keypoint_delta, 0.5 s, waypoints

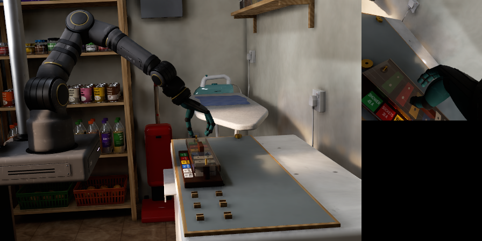R 46 286 1311, -1 100 -2, 100 2 5, 35, tips 12 15 104, 20 63 105, 5 63 105. Base. Camera 399, -1 18 98, 100 4 0

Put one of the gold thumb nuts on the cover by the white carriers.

R491533633499502506508500506t500498500i500502500m500502500
